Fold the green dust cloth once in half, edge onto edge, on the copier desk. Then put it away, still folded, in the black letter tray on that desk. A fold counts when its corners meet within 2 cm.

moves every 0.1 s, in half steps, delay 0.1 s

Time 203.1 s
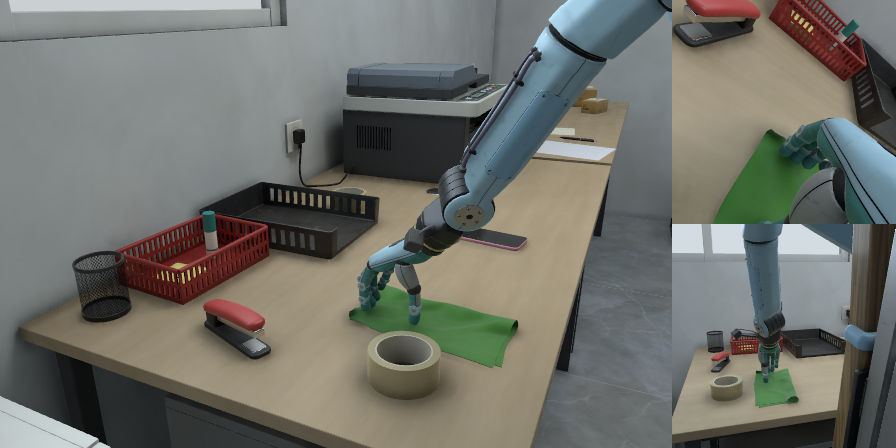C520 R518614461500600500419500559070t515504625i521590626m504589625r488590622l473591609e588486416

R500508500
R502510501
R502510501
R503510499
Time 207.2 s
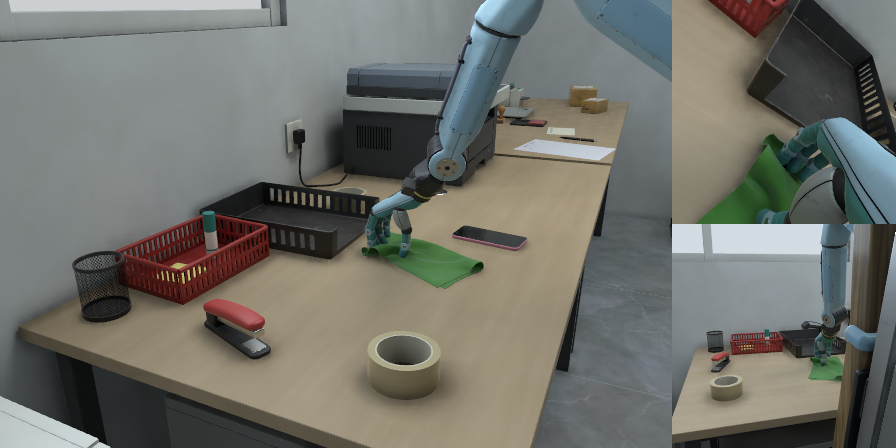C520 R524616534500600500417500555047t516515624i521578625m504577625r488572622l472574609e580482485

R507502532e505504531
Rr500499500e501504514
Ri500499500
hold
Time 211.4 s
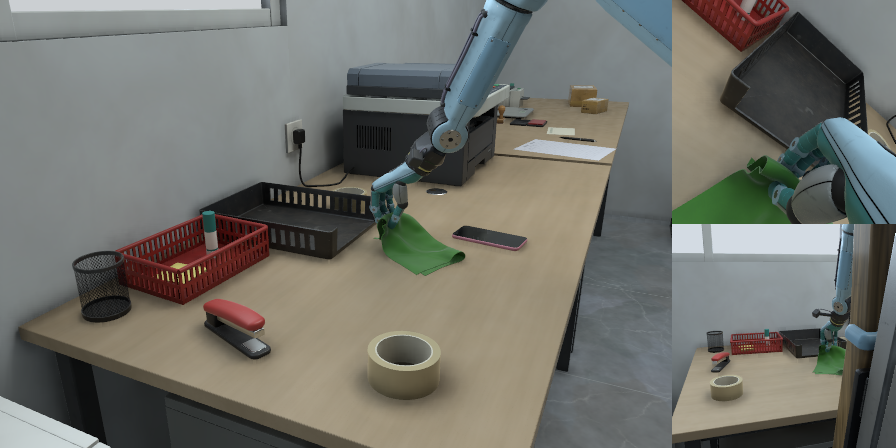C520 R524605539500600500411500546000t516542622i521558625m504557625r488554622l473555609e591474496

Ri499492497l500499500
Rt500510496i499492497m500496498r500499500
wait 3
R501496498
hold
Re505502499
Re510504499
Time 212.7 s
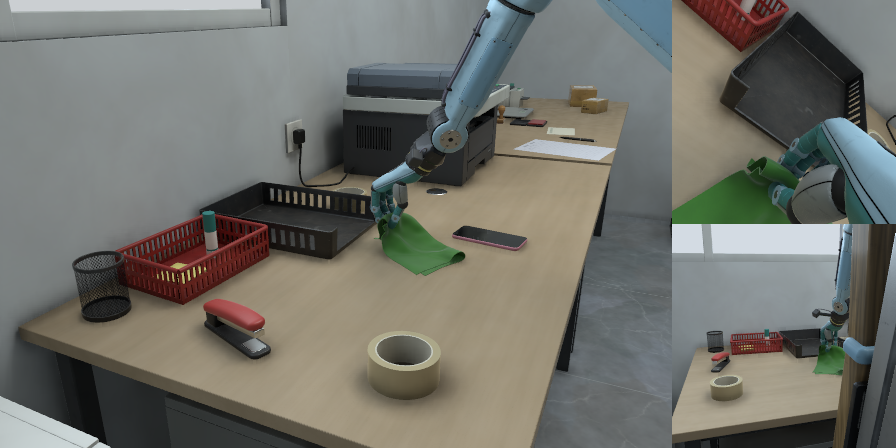C520 R524605539500600500411500546000t516542622i521557625m504557625r488553622l473554609e593476496

Re527512502
R503496499e531514502
Re535516504
Re536518505
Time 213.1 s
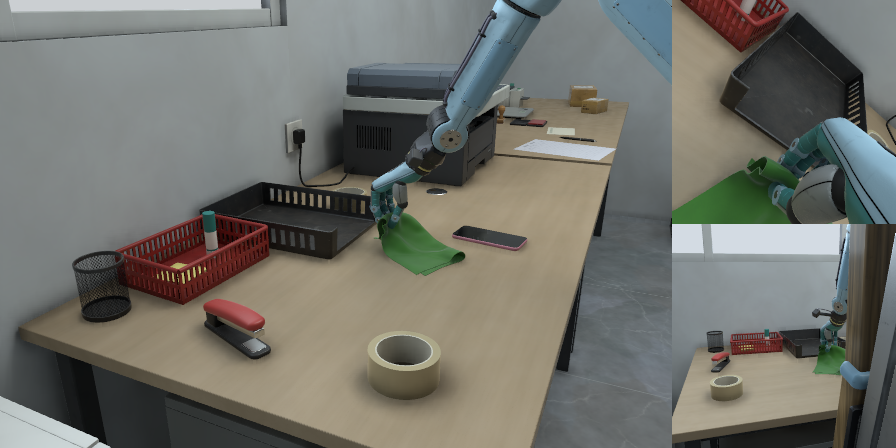C520 R524605539500600500411500546000t516542622i521557625m504557625r488553622l473554609e598478497

Re538520506
Re538522506
Re540524507
Re542526508
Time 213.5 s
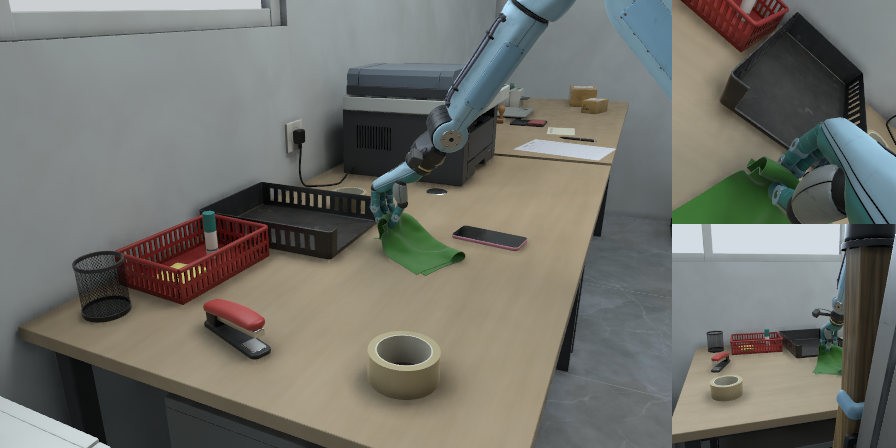C520 R524605539499600500411500546000t516542622i521557625m504557625r488553622l473554609e603481497

Re541528510
Re541528510
Re539530509
Re539532509
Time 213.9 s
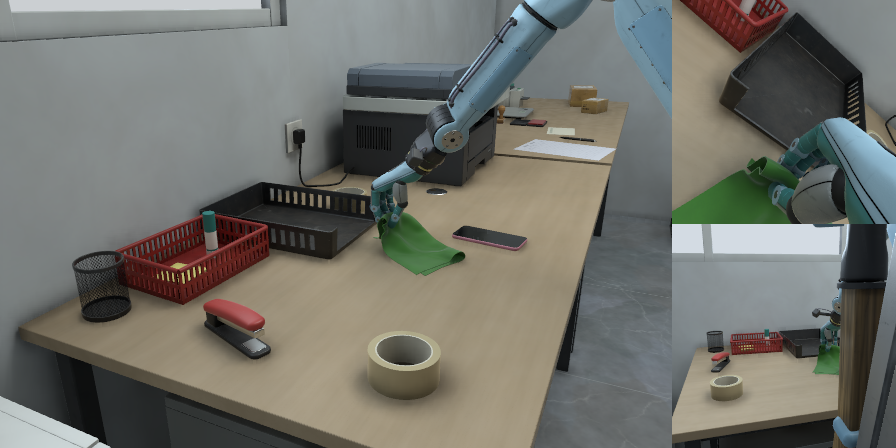C520 R524605539500600500411500546000t516542622i521557625m504557625r488553622l473554609e610486499

R501498498e539534509
Re539536509
Re534532509
Re531528507
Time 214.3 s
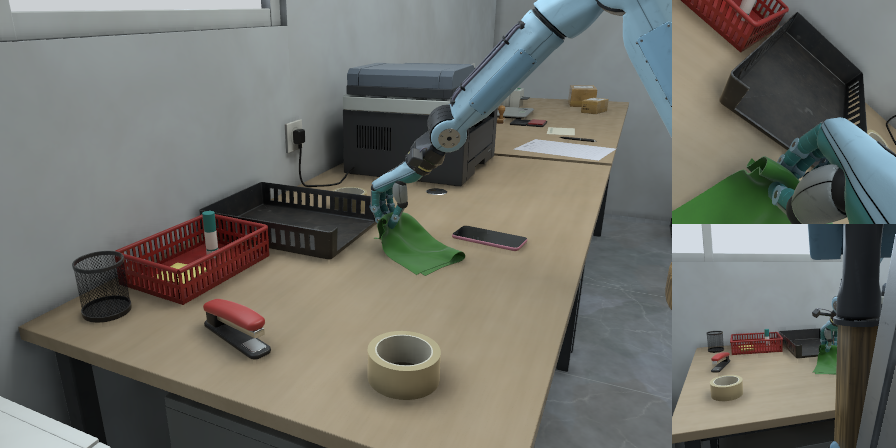C520 R524605539500600500411500546000t516542622i521557625m504557625r488553622l473554609e616491500

Re525524505
hold
Re512516503
hold
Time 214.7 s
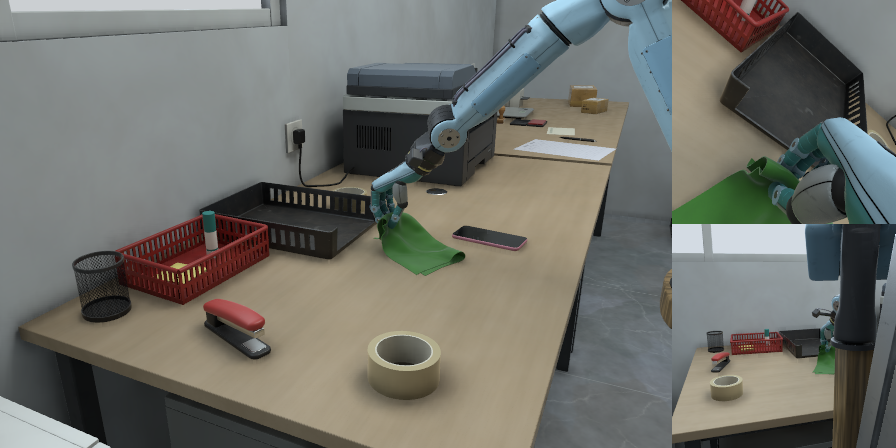C520 R524605539500600500411500546000t516542622i521557625m504557625r488553622l473554609e619494501

R501500498
hold
hold
R491496507502498501500
R482492515502494501500
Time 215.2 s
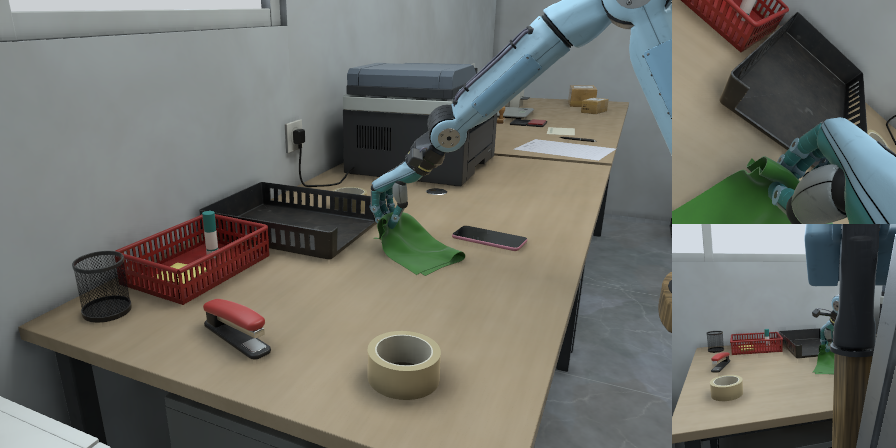C520 R524605539500600500411500546000t516542622i521557625m504557625r488553622l473554609e620495501

R467486525502490501500
R455482534500488500500
R447482539500488500500
R443484543500486500500
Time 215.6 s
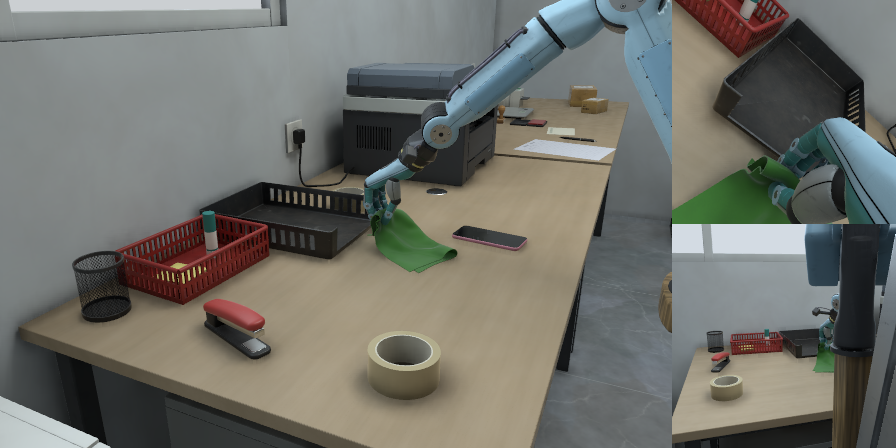C520 R517603544500600500409500541000t516542622i521557625m504557625r488553622l473554609e619499509

R440488544499486502500
R437494544499486502500e481554572
R435498543501488503500e476558569
R434500545502488501500e471562566
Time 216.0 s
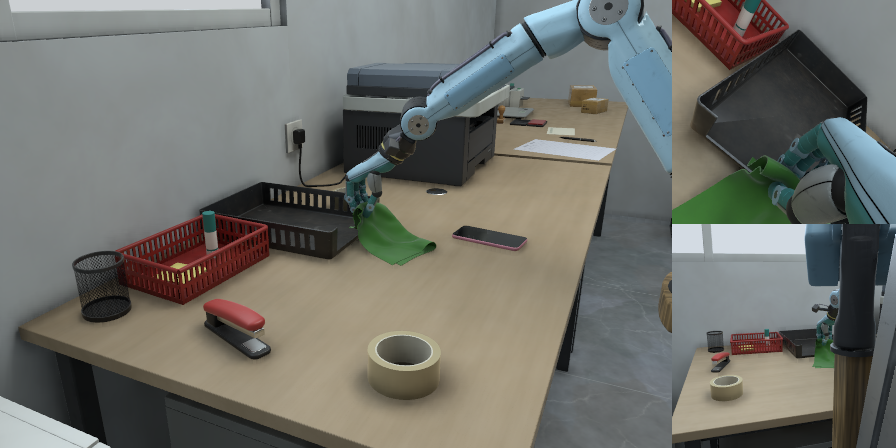C520 R507602551499600500406499534000t516542622i521557625m504557625r488553622l473554609e615507520

R434500545502488501500e466562561
R437502544500488500500e465564556
R447502536499490502500
R459500527499492502500
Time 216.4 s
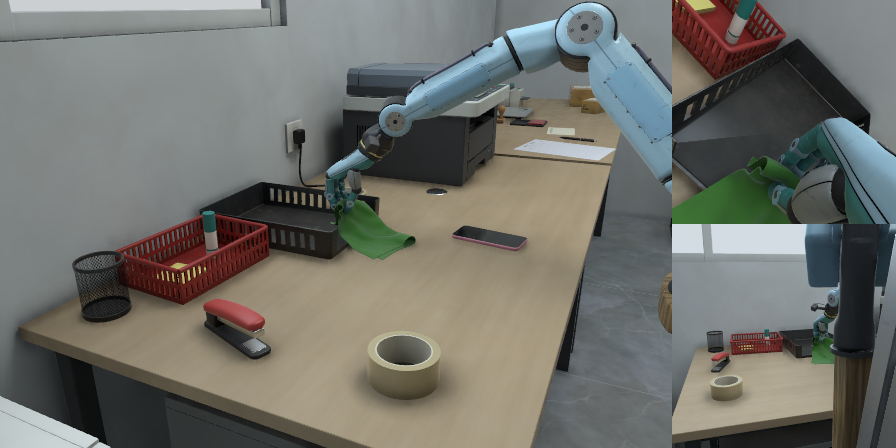C520 R498603558500600500404499528000t516542622i521557625m504557625r488553622l473554609e610517529

R476498518
hold
R496498502502498501500
hold
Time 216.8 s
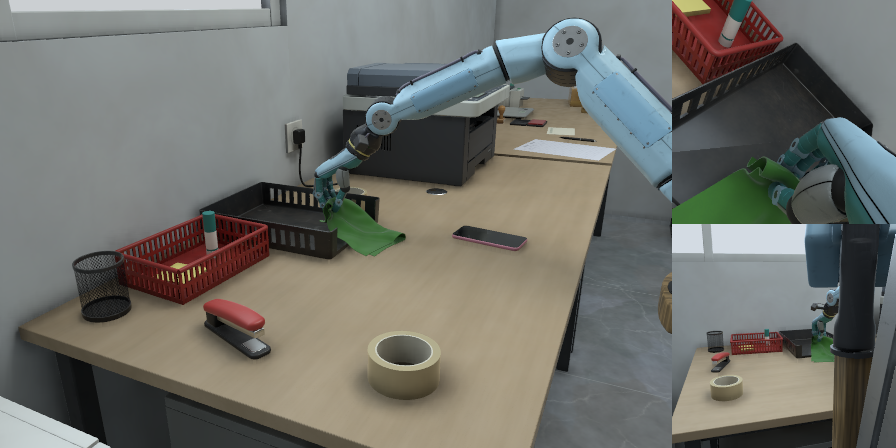C520 R494603561499600500403499525000t516542622i521557625m504557625r488553622l473554609e608520532

hold
hold
R489498503
R475498511500502500500
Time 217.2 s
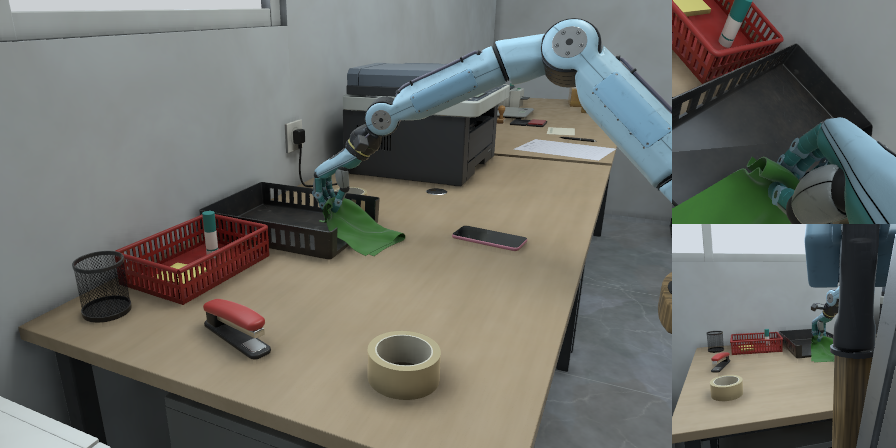C520 R493603561499600501403499525000t516542622i521557625m504557625r488553622l473554609e608520532

R450500522
R432502532500504500500
R415504538500506500500
R409506542500508500500
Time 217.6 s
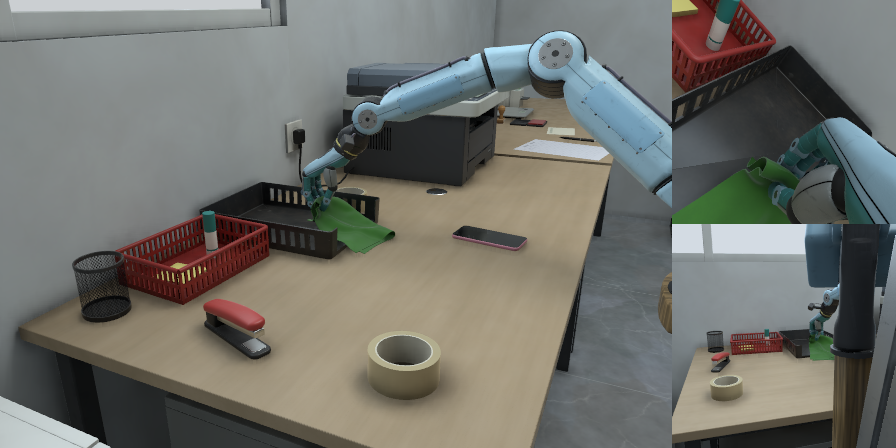C520 R483603566499600500404499527000t516542622i521557625m504557625r488553622l473554609e600528533

R411508538500516500500
R418508533502524501500
R428512528502530501500
R441516521502532501500
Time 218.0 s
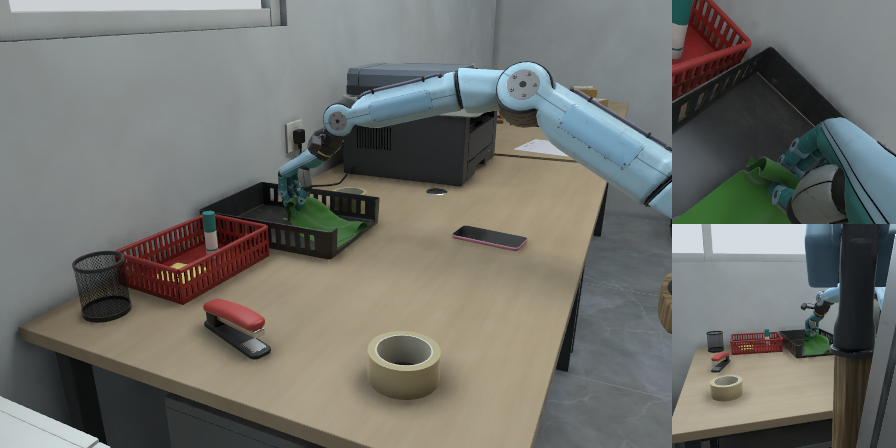C520 R468606572499600500408500539000t516542622i521557625m504557625r488553622l473554609e585541530

R461526512502530501500
R483532502502524501500
R498534496502518501500
R506532494500514500500
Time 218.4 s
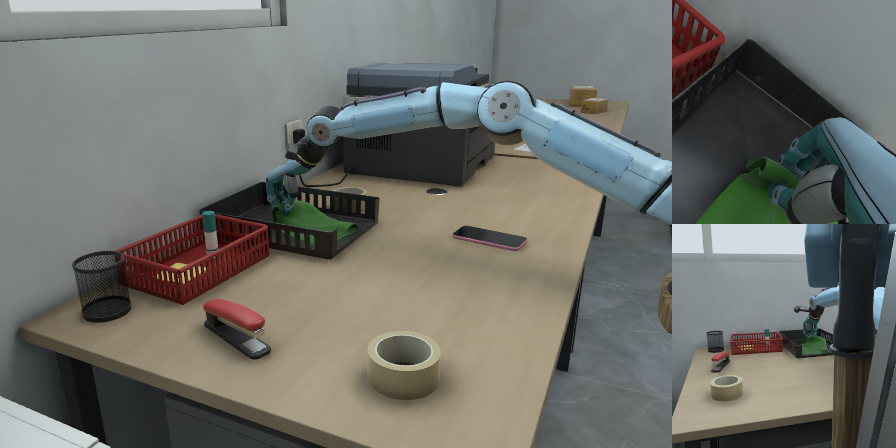C520 R465611573499600500414499551000t516542622i521557625m504557625r488553622l473554609e579546526

hold
R505510496
R503502499503502499500
hold
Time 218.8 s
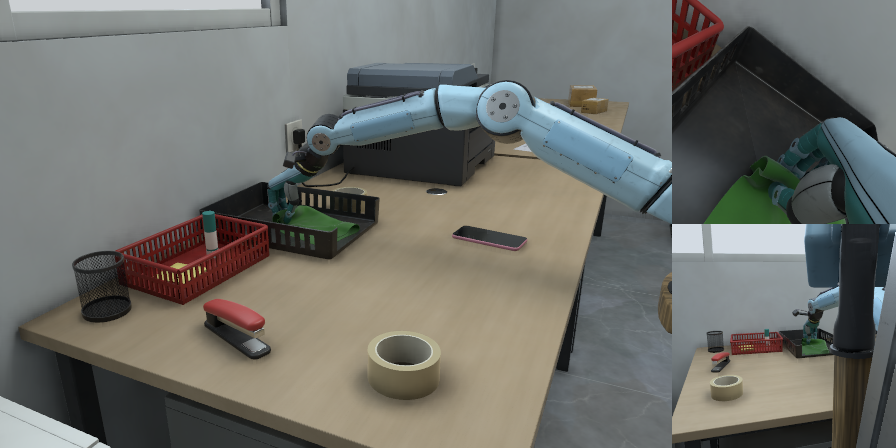C520 R466613572499600500415499553000t516542622i521557625m504557625r488553622l473554609e578546525

hold
R501498498500500500500
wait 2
R503502499
R503504499
R503508499
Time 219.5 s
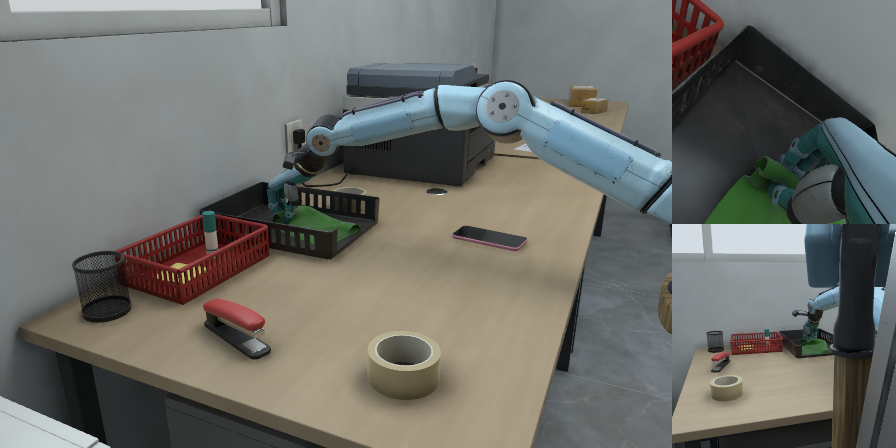C520 R466614572500600501416499554000t516542622i521557625m504557625r488553622l473554609e578546525

R501508498
R501510498
R501510498
R501510498
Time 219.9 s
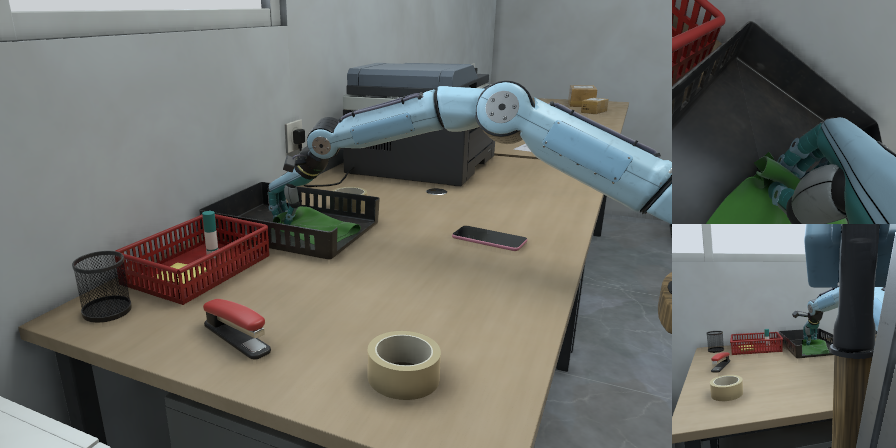C520 R466615572499600501416499554000t516542622i521557625m504557625r488553622l473554609e578546525

R501496498
Ri500492497
hold
hold
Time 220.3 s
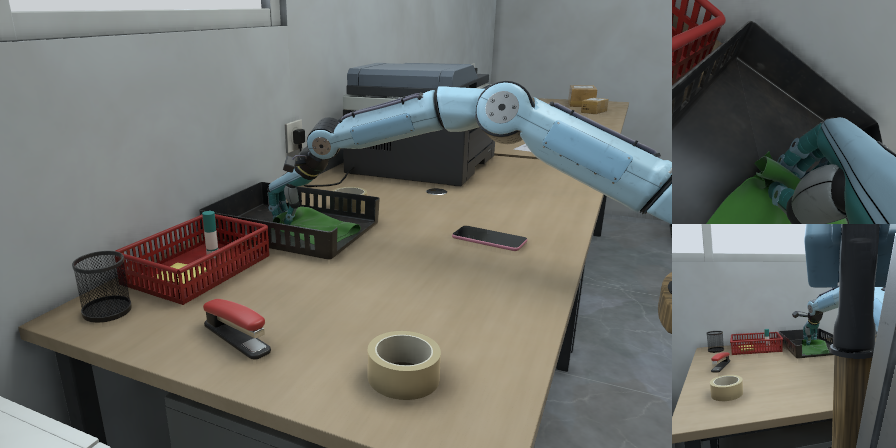C520 R466615572500600501416499554000t516542622i521557625m504557625r488553622l473554609e578546525

hold
hold
R501500498
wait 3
R498502499500502500500t501509497i500493497l500501500
R496504500t500502500i500497499m500499500r499503500l500504500
R493504500t499491502i500504500m500505500r500508500l501506500
R492504502500502500500t499492502i500503500m500504500l500506500
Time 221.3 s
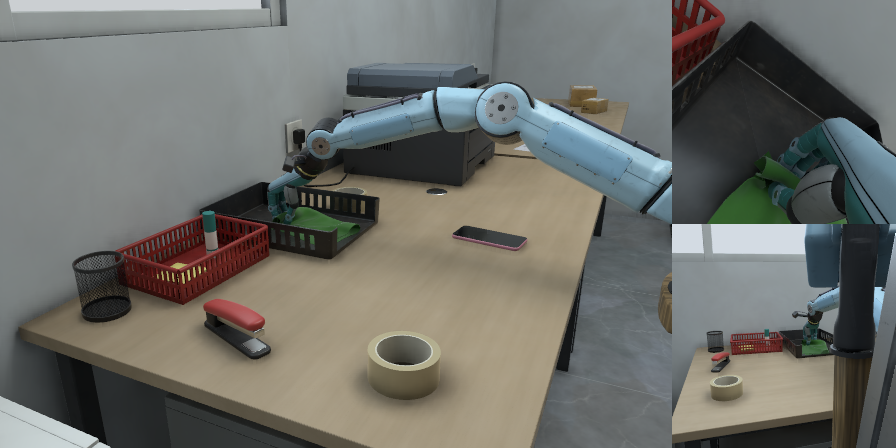C520 R465615573500600501416499554001t516541622i521557625m504557625r488554622l473557609e577547524

R491504504500504500500t499488502i500507500m500507500r500509500l500507500
R494504503i500503501m500502501r500503500
R493504505500504500500t500487502i500505501m500504501r500505500l500506500
R495506504t500488502i500501501m500501501r500502500l500503500
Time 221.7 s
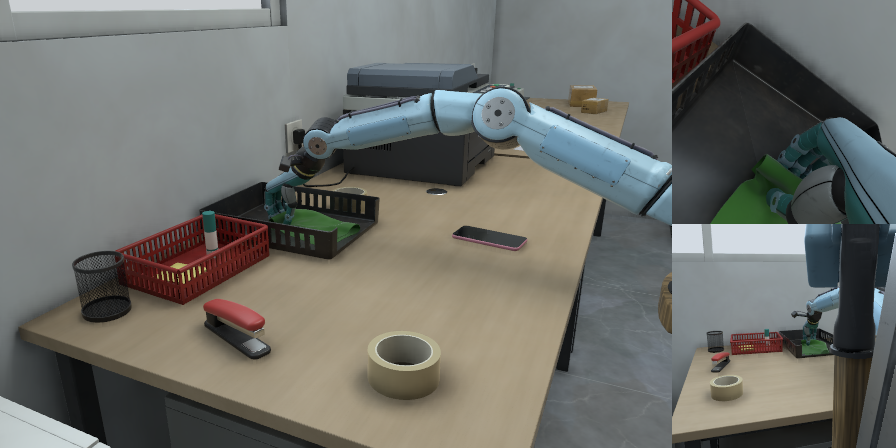C520 R464615573500600501417499555014t515534623i521563625m504563625r488563622l473564609e576549524

R494506506500504500500t500485502i500504500m500505500r500505500l500505500
R495506504t500489502i500501500m500501500r500501500l500501500
R493506505500504500500t500487501i500504500m500504500r500504500l500504500
R494508503t500491501i500501500m500501500r500501500l500501500
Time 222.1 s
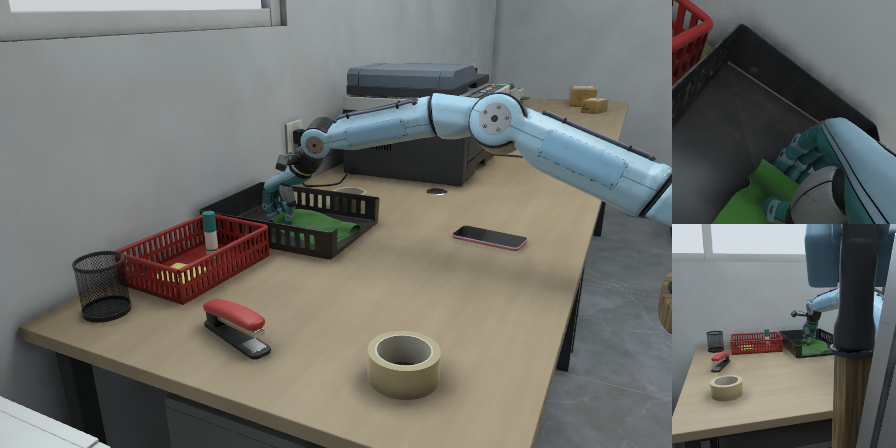C520 R462615574499600501418499557026t515525625i521566626m504566626r488566622l473568609e574552523

R493508505t500489500i500504500m500504500r500504500l500505500
R495508504502502501500t500493500i500501500m500501500r500501500l500501500
R494508506502504501500t500491500i500504500m500504500r500504500l500504500
R495508504t500494500i500502500r500502500
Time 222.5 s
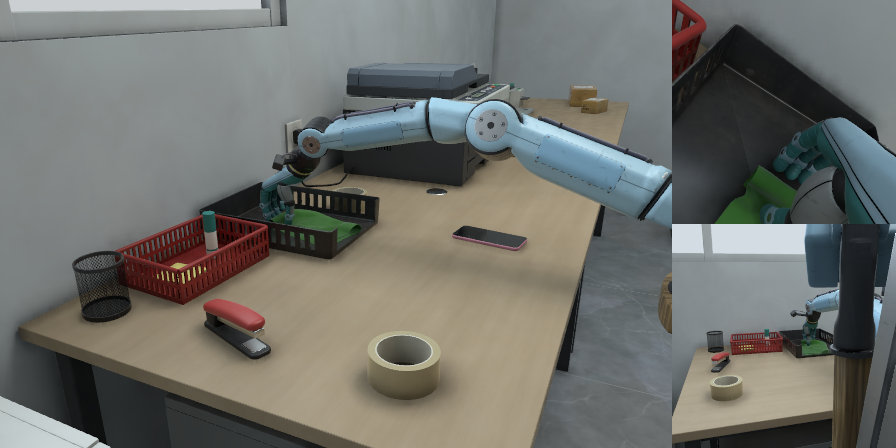C520 R461615575499600501419499558035t515519624i521569626m504569626r488570622l473572609e573555523

R493506505500504500500t500492500i500505500m500506500r500505500l500505500
R494506506t501495500i500503500m500503500r500503500l500503500
R494506506502504501500t501493500i500505500m500505500r500505500l500505500
R494506506t501496500m500502500l500503500
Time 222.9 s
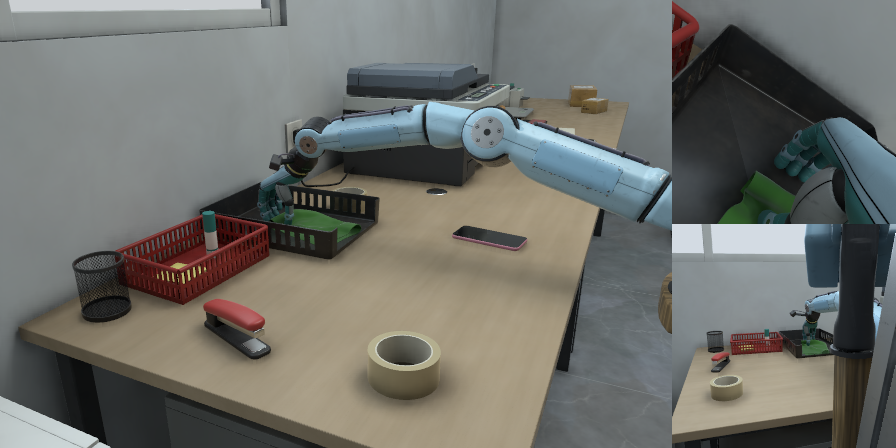C520 R460615576500600501420499560047t515513624i521574626m504575626r488575622l473577610e571558522

R493506505502504501500t500494500i500505500m500505500r500505500l500505500
R493506505t500497500i500503500m500502500r500503500l500503500
R493506505t501496500i500505500m500505500r500505500l500505500
R494506506501502503500t501494500i500507500m500507500r500507500l500506500
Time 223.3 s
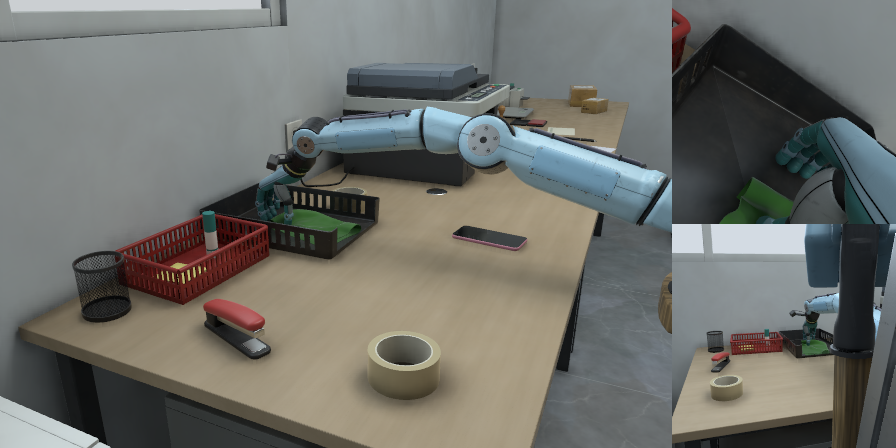C520 R459615577500600501421499561056t515508624i521579626m504578626r488579622l473581610e569562521

R495506504t501491499i500510499m500510499r500510500l500509499
Rt501488499i500511500m500511500r500511500l500509498
R499506502500502500500t501489499m500508500l500507498
hold
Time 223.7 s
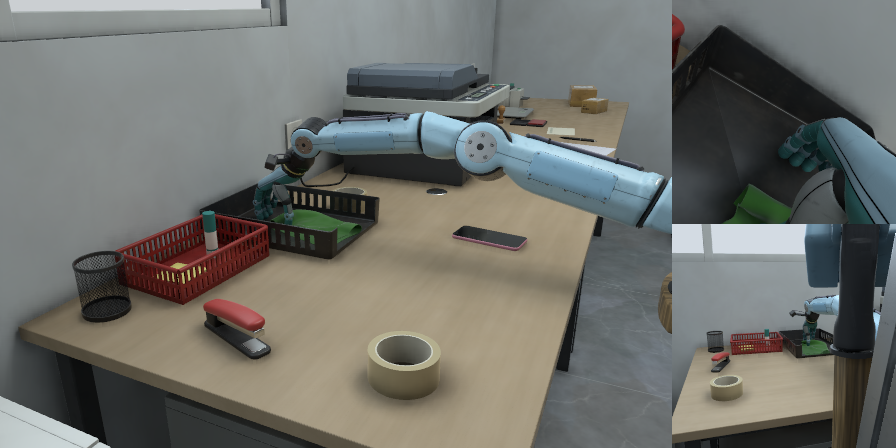C520 R458615578499600501421499562077t515498623i521590626m504590625r487591622l472592608e568564521

R500504500
Rt500499501
Rt500501501
Rt500503501
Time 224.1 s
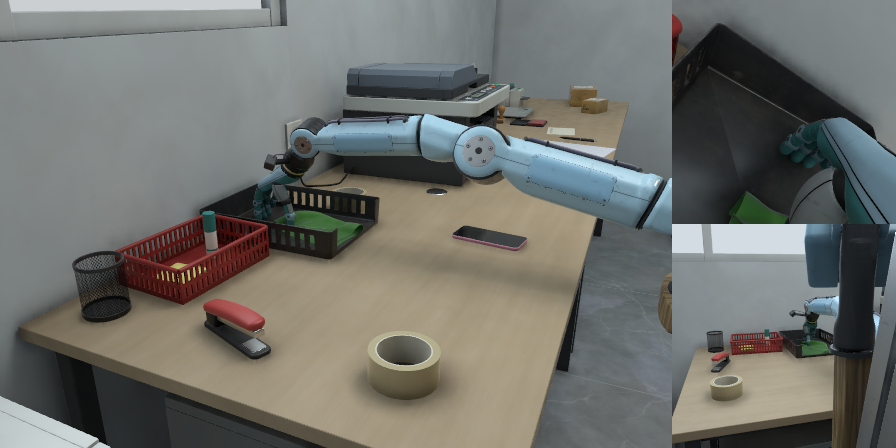C520 R458615578500600501422500562083t515494623i521593626m504592626r487593622l472594607e568565521

Rt500504501
Rm500499500r500499500l500498501
R504500498t500508501i500497500m500498500r500498500
R507496495t500507501i499500500m500499500r500496500l500496501
R510490494t500511501i499498500m500498499r500496500l500497501
